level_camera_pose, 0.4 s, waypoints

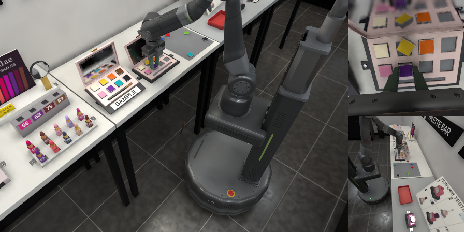R -87 815 1015, -1 100 0, 65 1 76, 28. Camera 1708, 1 77 64, 100 -1 0
R478704504499600500565501576028

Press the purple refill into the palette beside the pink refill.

R478705504499600500565501576035
